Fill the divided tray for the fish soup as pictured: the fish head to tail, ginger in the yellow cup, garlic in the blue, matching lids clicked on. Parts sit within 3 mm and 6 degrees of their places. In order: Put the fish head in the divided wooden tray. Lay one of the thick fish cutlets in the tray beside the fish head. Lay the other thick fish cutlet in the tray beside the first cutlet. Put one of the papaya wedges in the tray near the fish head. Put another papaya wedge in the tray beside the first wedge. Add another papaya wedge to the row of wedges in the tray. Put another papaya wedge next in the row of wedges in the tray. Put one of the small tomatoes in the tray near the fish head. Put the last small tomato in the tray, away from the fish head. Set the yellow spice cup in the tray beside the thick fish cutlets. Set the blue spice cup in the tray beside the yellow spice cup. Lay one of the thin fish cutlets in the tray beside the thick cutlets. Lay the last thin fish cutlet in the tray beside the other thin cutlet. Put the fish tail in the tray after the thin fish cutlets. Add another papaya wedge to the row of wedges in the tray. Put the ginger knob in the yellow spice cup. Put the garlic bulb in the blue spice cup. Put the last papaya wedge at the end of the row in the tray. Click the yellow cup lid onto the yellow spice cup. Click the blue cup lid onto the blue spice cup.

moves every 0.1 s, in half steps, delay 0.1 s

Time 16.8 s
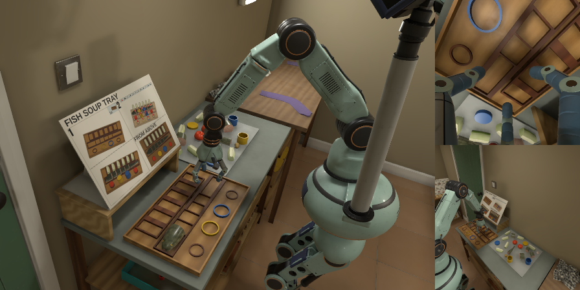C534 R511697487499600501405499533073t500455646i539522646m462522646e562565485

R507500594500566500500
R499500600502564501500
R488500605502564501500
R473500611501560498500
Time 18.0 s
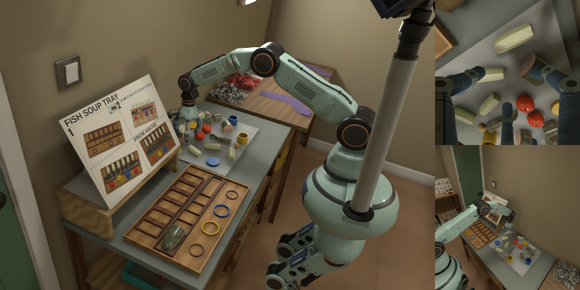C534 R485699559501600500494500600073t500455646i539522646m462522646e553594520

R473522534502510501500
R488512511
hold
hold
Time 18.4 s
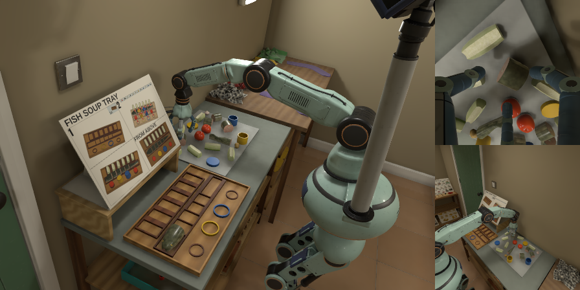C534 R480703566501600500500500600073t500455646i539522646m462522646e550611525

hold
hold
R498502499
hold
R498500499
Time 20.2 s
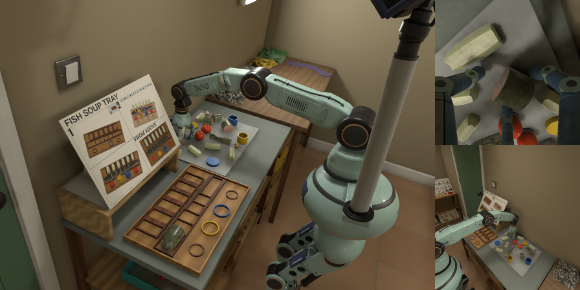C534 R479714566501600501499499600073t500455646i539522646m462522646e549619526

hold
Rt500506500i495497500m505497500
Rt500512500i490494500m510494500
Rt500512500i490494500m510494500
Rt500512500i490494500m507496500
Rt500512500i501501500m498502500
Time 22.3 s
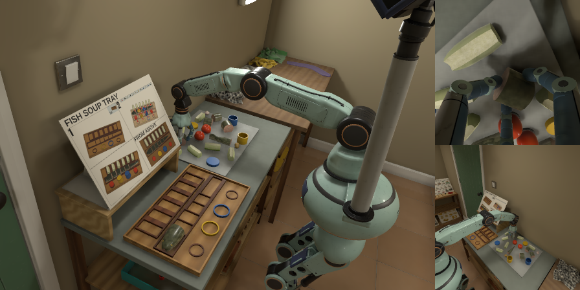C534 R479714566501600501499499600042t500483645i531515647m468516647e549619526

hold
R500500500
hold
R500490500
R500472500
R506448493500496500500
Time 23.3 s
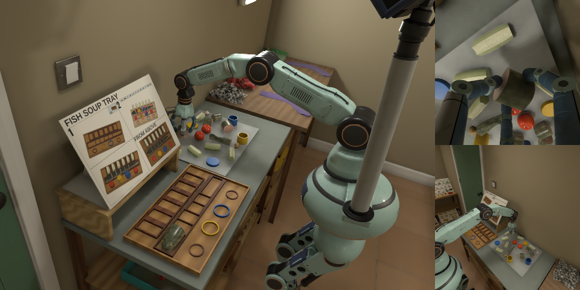C534 R483699561500600501491499600042t500483645i531515647m468516647e552600522

R570478390501460498500
R567488388499454498500
R558494390499450498500
R555498387499444498500
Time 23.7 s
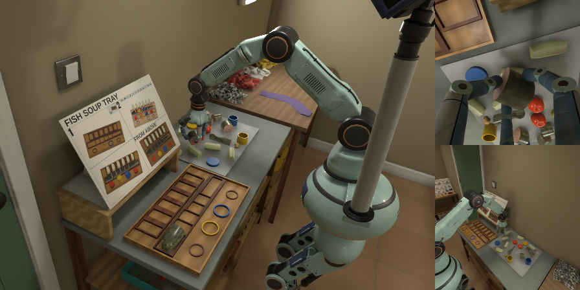C534 R498694538499600502463498593042t500483645i531515647m468516647e560576511

R553498386499440498500t500505498m514494496
R546498388498436499500
R536500392498432499500
R526500397499432498500
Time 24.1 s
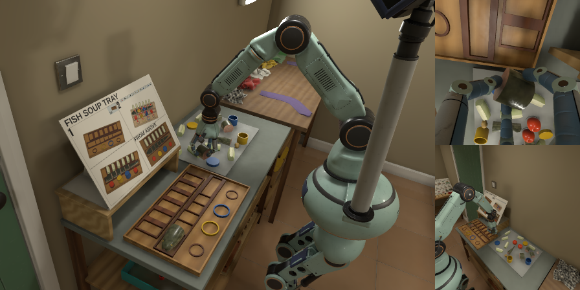C534 R509693514499600501426498567043t500483645i531515647m468516647e565565499

R516500403499432498500
R511500407498432499500
R508500409498432499500
R502500411500432500500
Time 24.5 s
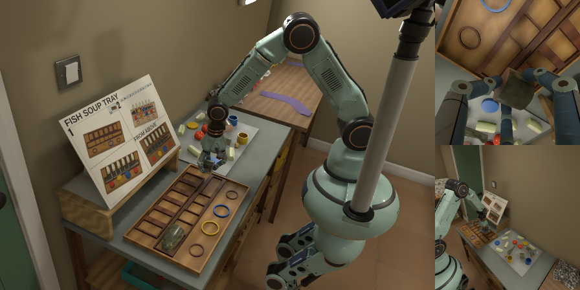C534 R514693492499600501402499521043t500483645i531515647m468516647e566561489

R492500414500434500500
R483500416498432499500
R475500417498432499500
R466500417500432500500
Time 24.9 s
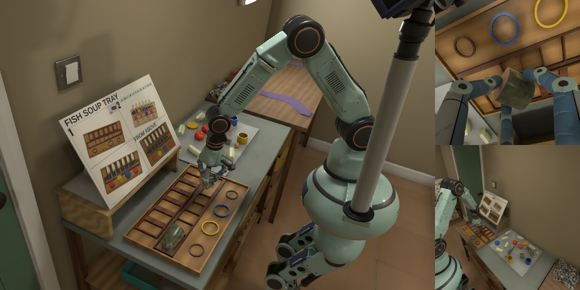C534 R512693473499600501405499470043t500483645i531515647m468516647e565562479

R454500415500432500500
R445508413498432499500
R434520412498436499500
R437538423500446500500
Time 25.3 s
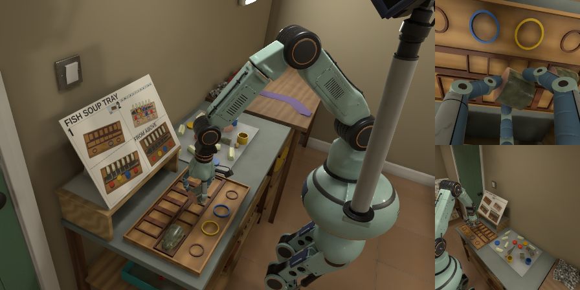C534 R505694456499600501427500431043t500483645i531515647m468516647e560568470

R462562453499466502500
R483570478498484501500
R495554494
R499532502499500502500
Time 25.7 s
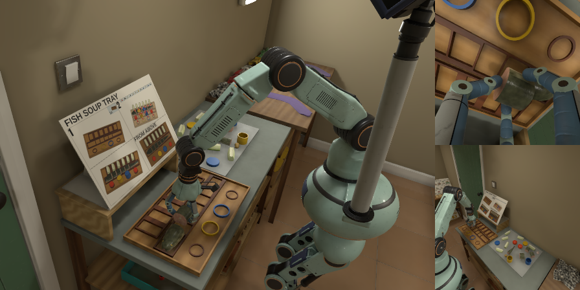C534 R494706442500600500456500410043t500483645i531515647m468516647e552581462

R501514502
hold
hold
hold
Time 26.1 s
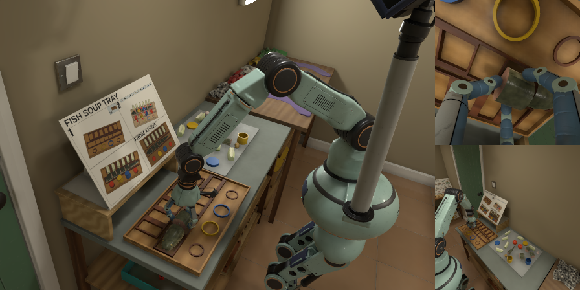C534 R494710442499600500456500410043t500483645i531515647m468516647e550584462

R500500500
R500506500500498500500
R500510500500496500500
R500510500
R500510500
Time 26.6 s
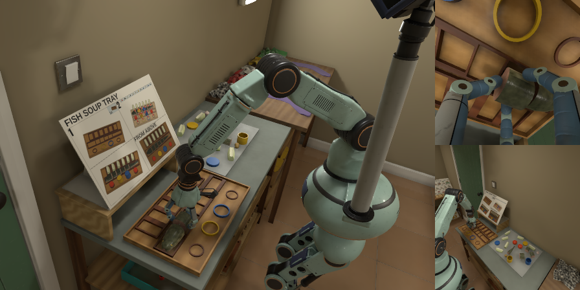C534 R494711442499600500457500410043t500483645i531515647m468516647e550585462

R500510500
R500510500
hold
hold
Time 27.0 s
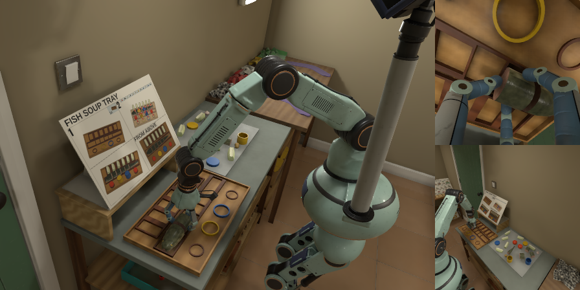C534 R494714442499600500457500410043t500483645i531515647m468516647e549587462

hold
R500500500t500502499i493498498m507497498
Rt500499500i499500500m501500500
Rt500498500i502501500m498501500
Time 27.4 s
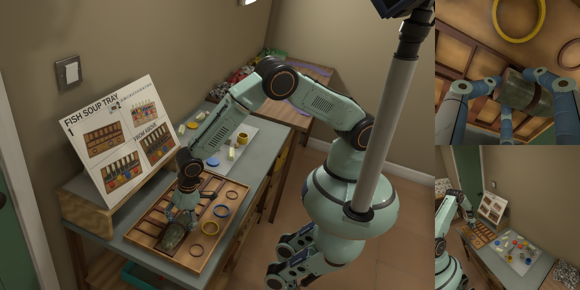C534 R494714442499600500457500410043t500483645i531516647m468516647e549587462

Rt500496500i503502500m497502500
Rt500483501i508506500m492506500
Rt500479501i511509500m489509500
Ri506506500m494506500
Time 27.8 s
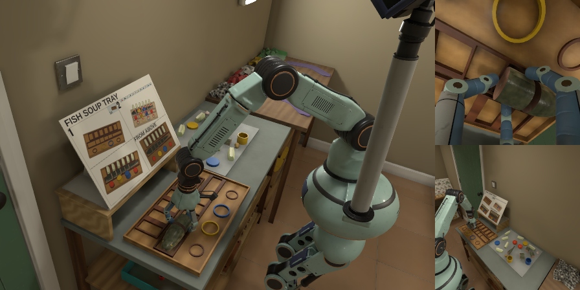C534 R494714442499600500457499410058t500472646i537519647m462519647e549587462

Ri500501500m501501500
Rt500497500i494497500m507497500
hold
hold
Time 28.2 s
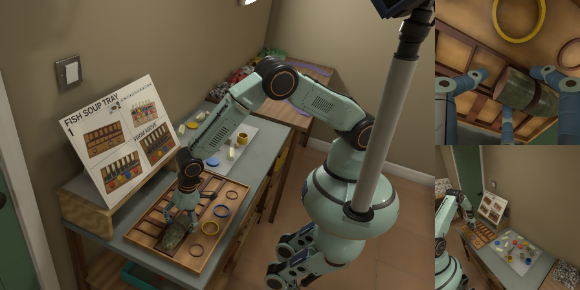C534 R494714442499600500457499410070t500460646i538522647m462522647e549587462

hold
hold
hold
R500482500t500495500i503502499m497502499
R501462504
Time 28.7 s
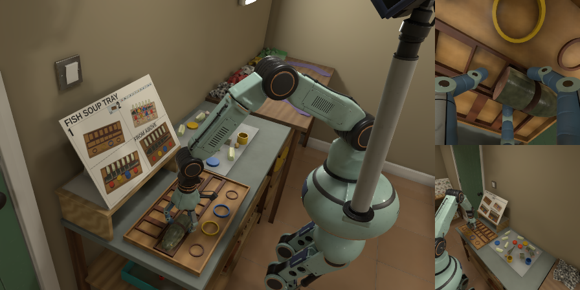C534 R494714442499600500457500410066t500459647i536520647m464521647e549587462

R504438520500504500500t500496500i503502500
R510426543500508500500
R518440579500514500500
R526470608501518498500
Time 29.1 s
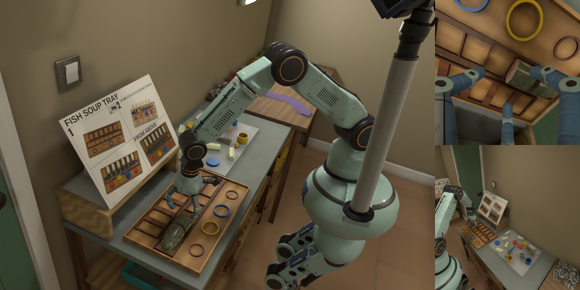C534 R495700449498600500453499411074t500455647i539522647m461523646e554577466

R530488624501522498500
R530496624501524498500
R530498624500526500500
R531498626500528500500
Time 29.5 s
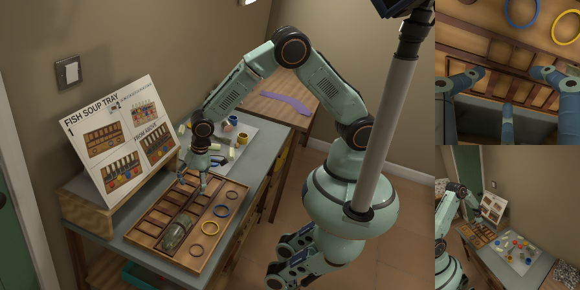C534 R502697475499600499439499421074t500455647i539522647m461523646e558570479

R531498626502530499500
R530500624502530499500
R530500624502532501500
R530500624500532500500
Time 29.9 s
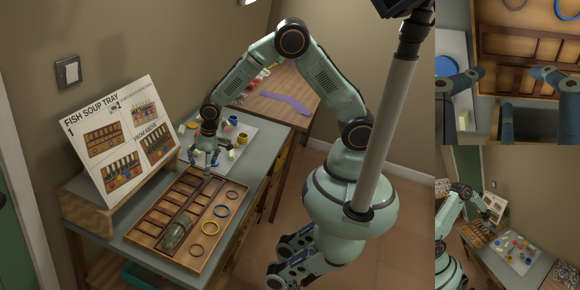C534 R508697503499600500423499437074t500455647i539522647m461523646e562567493

R531502622501534498500
R532502624502534499500
R530500624502534499500
R531500626502534501500
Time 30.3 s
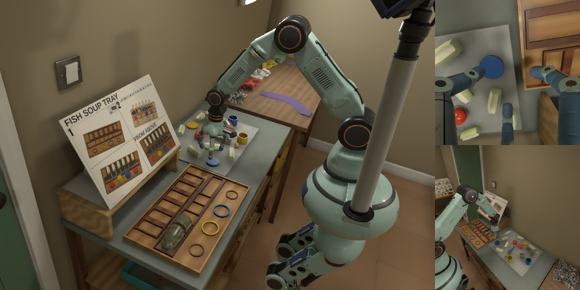C534 R515697530499600500409499458074t500455647i539522647m461523646e565567507

R531500626502534501500
R530500624501532498500
R530500624501530498500
R530502624502530501500
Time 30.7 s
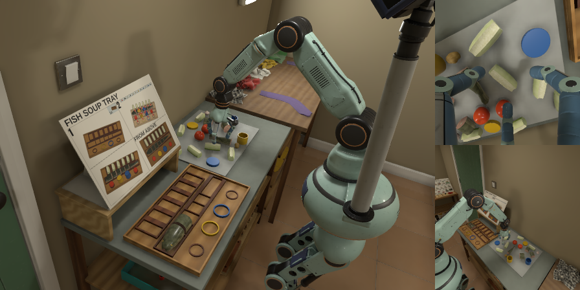C534 R521697555499600500402499479074t500455647i539522647m461523646e569571520

R530500624502528501500
R531500626502528501500
R531504626502526501500
R531506622502522499500
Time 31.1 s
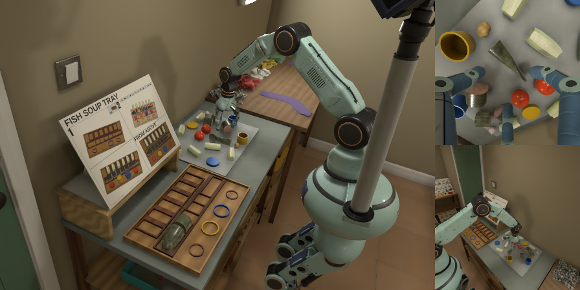C534 R529697585499600500400499504074t500455647i539522647m461523646e573578534

R526512610502518499500
R521518590502514501500
R515524561502510501500
R509522532
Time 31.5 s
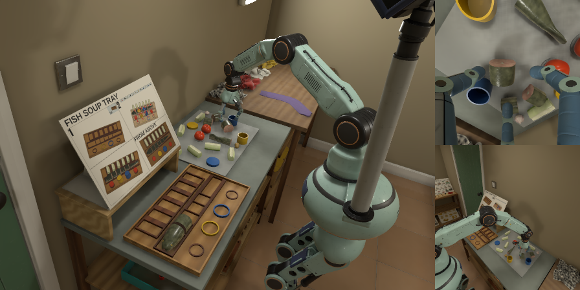C534 R534700606500600500401500516074t500455647i539522647m461523646e577591546

R502514513502502501500
hold
hold
hold
R501514498
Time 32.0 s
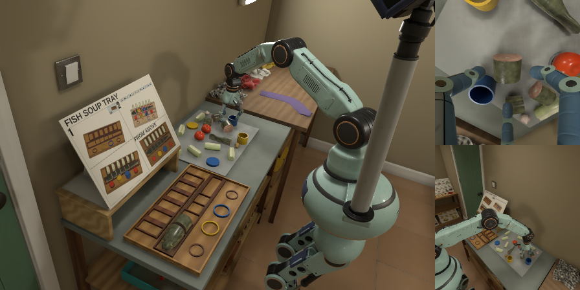C534 R535703610499600501402499518074t500455647i539522647m461523646e577595549

R501530496500502500500
R501540498
R501542498
R501536498
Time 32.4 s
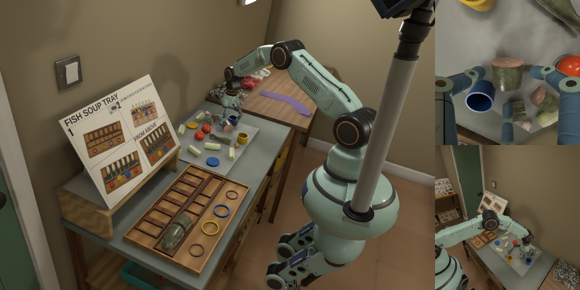C534 R535708610499600501402499519074t500455647i539522647m461523646e576598550

R498524499
R500512500
hold
hold
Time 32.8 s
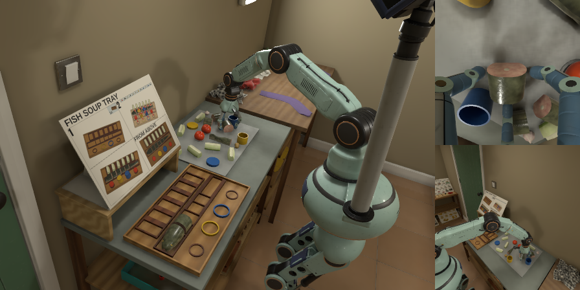C534 R535714610499600501402499519074t500455647i539522647m461523646e575602551

hold
Rt500506500i495497500m505497500
Rt500512500i489494500m510494500
Rt500512500m510494500
Rt500512500i489494500m510494500
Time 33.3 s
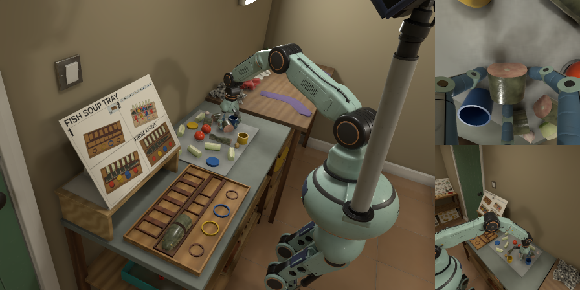C534 R535714610499600501402499519065t500460647i536520647m465521646e576601551

Rt500498499i501500499m510494500
Rt500497499m510494500
Rm510494500
Rm510494500
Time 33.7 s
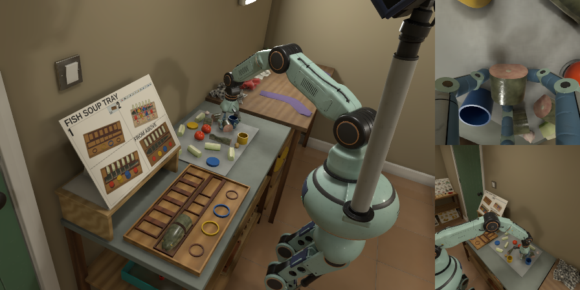C534 R535714610499600501402499519054t500462647i533521647m477514646e576601551

Ri499499500m505497500
Rt500505499i494496499m502499498
Rt500509499i490493498m505497496
Rt500510498i488492497m507496495
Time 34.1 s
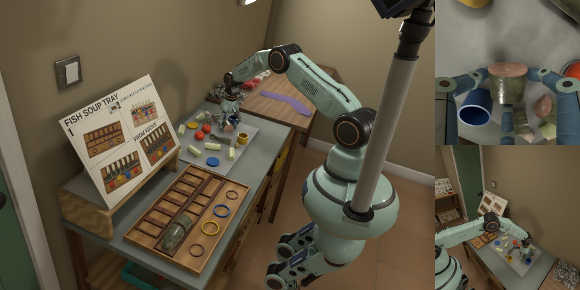C534 R535714610499600501402499519049t500461646i533520646m484509647e576601551

hold
Rt500509498i489492497m508496496
hold
hold
R500482500i489493497m507496497
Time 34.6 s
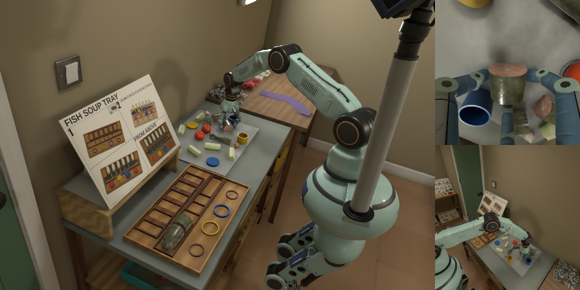C534 R535714610499600501402499519045t500464646i531519646m484509645e576602551

R499458498
R497428489500502500500
R493412473500504500500
R484426435500508500500
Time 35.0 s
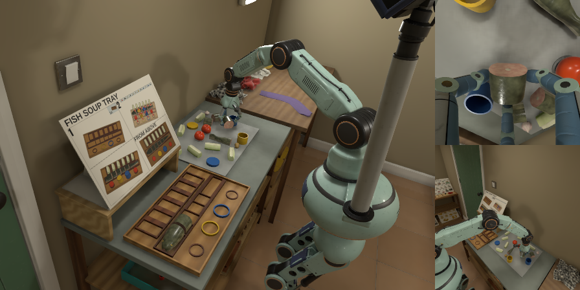C534 R535705609499600501402499520045t500464646i531519646m484509645e576595548

R474452396498510499500
R471476379498512499500
R471490374500516500500
R470496376498516499500
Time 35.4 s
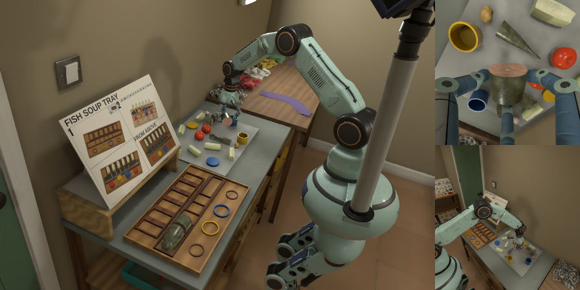C534 R530694589499600501404499527045t500464646i531519646m484509645e575578536

R471498374498516499500
R471500374498518499500
R471500372498520499500
R472500377498520499500
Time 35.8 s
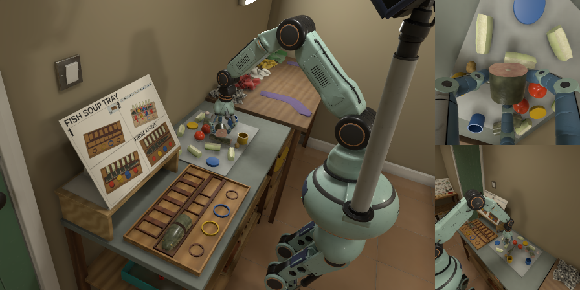C534 R523694562499600502408499539045t500464646i531519646m484509645e572569522

R471500374498520499500
R471498372498520499500
R471498374498520499500
R470500376498520499500m507497498
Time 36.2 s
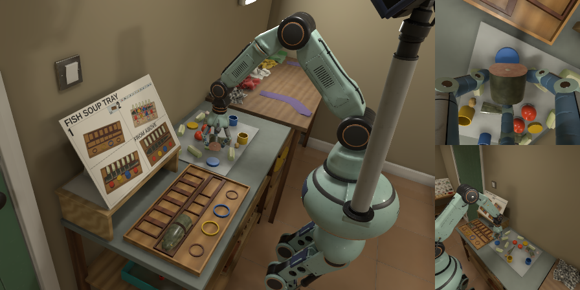C534 R517694534500600502415499553045t500464646i531519646m484509645e568565509

R471500374498522501500
R471500374499520502500
R471500374500520500500
R471500374498518499500
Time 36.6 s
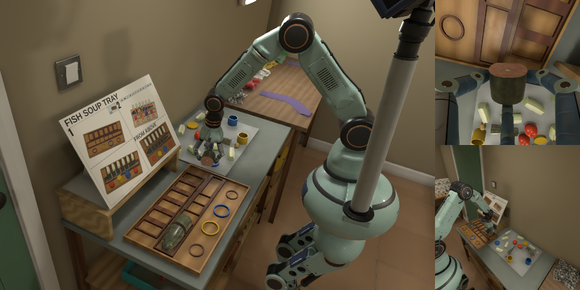C534 R511693506500600502424498565045t500464646i530520646m484509646e565564495

R471500374498518501500
R471502374498516501500
R471504374498514499500
R470514376498514499500
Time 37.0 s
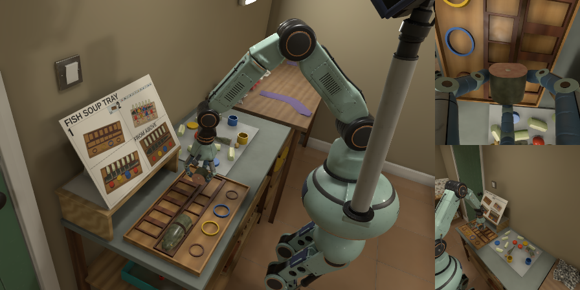C534 R504694479500600502434499575045t500464646i531520646m484509646e562566482

R472526383498512499500
R482552420499508502500
R491572460499504502500
R495564488498502501500
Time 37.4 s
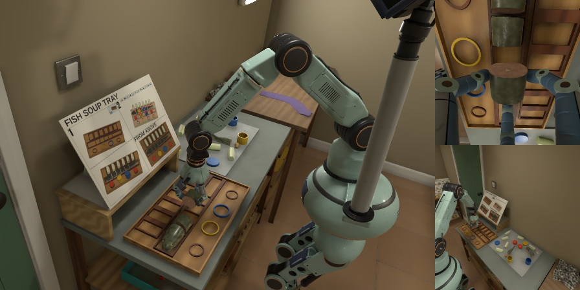C534 R499700455500600502441499580045t500464646i531520646m484509646e556574469

R498542499
R501518502
R502506501
R500500500
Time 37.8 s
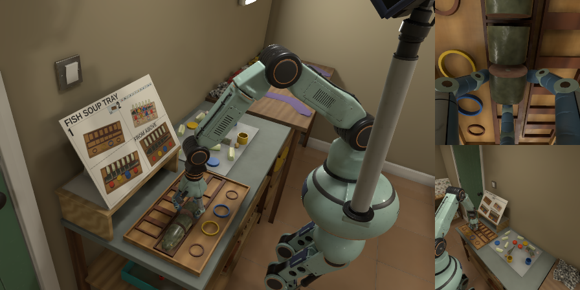C534 R499710453500600501441499581045t500464646i531520646m484509646e551580468

hold
hold
R500504500m508498497
R500508500
R500510500
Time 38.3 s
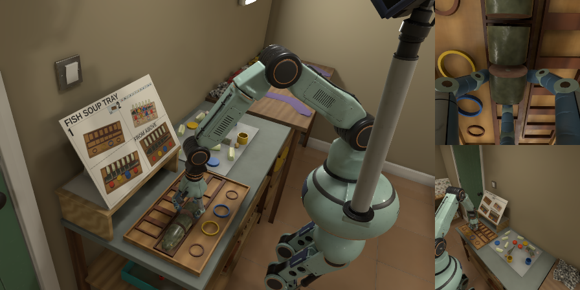C534 R499711453500600501441499581045t500464646i531520646m484510646e551581468

R500512500
R500512500
R500510500
R499508502
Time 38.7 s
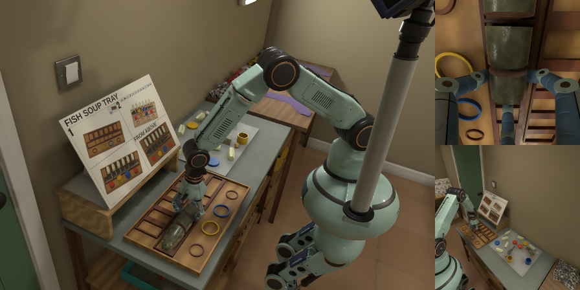C534 R499713453500600501441499581045t500464646i531520646m484510646e550582467

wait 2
Rt500507498i491494497m506497497
Rt500503499i497498499m502499499
Rt500499500i501500500m499500500
Rt500497500i503501500m497502500
Rt500495500i504502500m496503500
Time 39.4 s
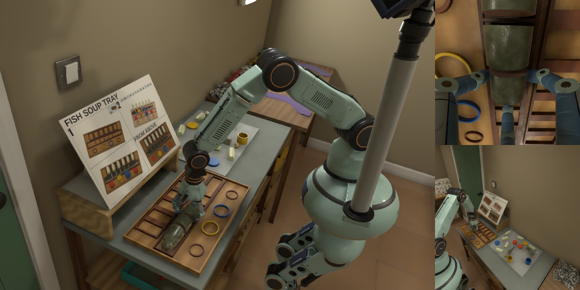C534 R499714453500600501441499581046t500463646i532520646m484510646e550583468

Rt500490500i508504500m482511500
Ri507503500m482510500
Rt500498500i503500500m485508500
Rt500503500i499498500
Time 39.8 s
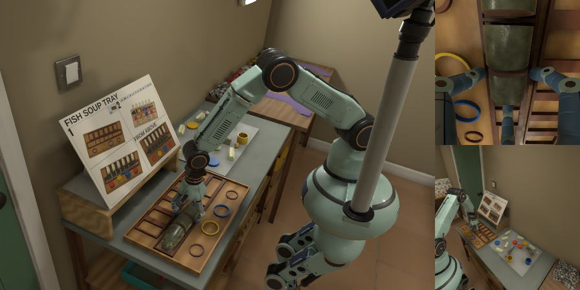C534 R499714454500600501441499581067t500455646i538524646m471518646e550583468

hold
Ri498498500
hold
hold
R500484500
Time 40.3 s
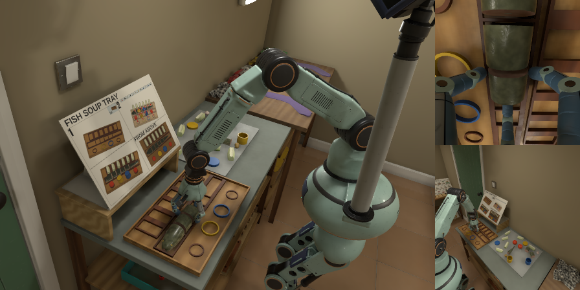C534 R499714453500600501441499581069t500457646i537521646m464521646e550583468

R500464500
R508440507500496500500
R521426519501492498500
R545436547501482498500
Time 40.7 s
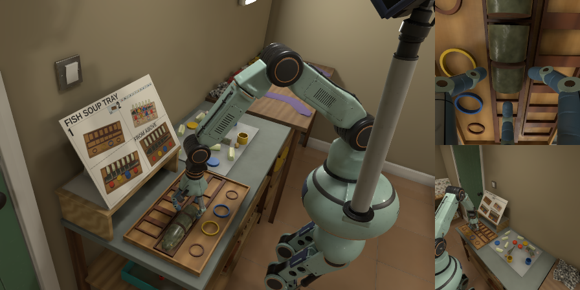C534 R499707454500600501440499580069t500457646i537521646m464521646e553577468

R563462575500472500500
R561482595500464500500
R550494607501458498500
R523500611501458498500
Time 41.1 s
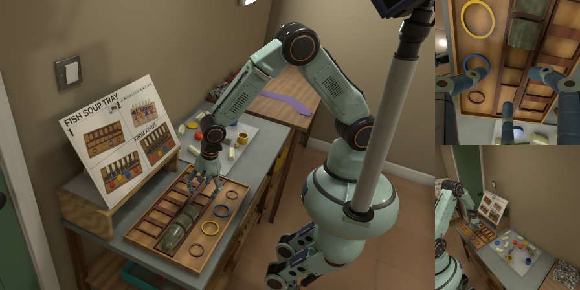C534 R511697469499600501426499567069t500457646i537521646m464521646e562565477

R501500617501458498500
R485500612502460499500
R482502603502464499500
R493502588502468501500
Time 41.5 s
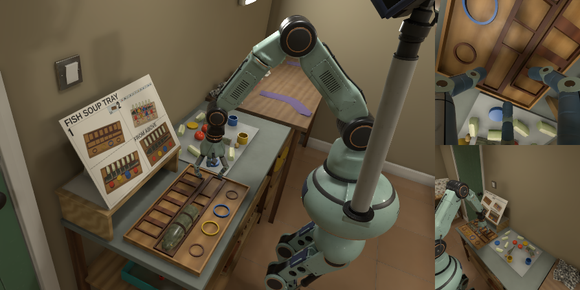C534 R512697494499600500409499541069t500457646i537521646m464521646e564564490

R507500573500472500500
R505500568502476501500
R493502571502478501500
R483504572501480498500
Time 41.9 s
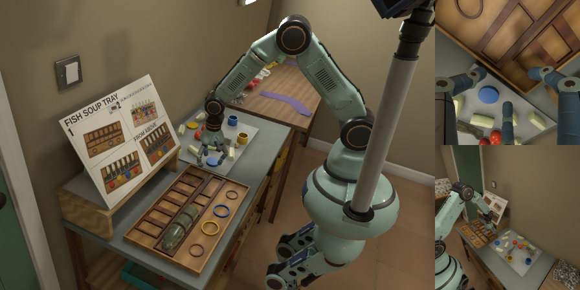C534 R512697511499600501402499520069t500457646i537521646m464521646e564566499

R476508572501482498500
R463512577502484501500
R446518582502486501500
R423530583502490501500
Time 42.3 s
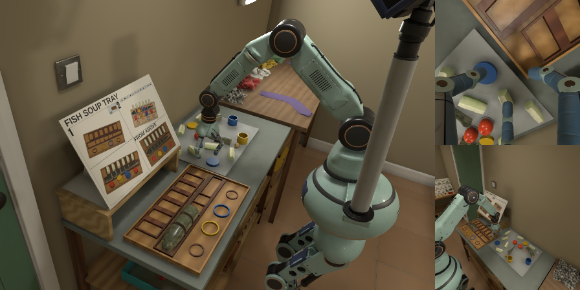C534 R507698527500600501400500506069t500457646i537521646m464521646e561572507

R403538582502492501500
R397534567
R396526555501498502500
R403520546
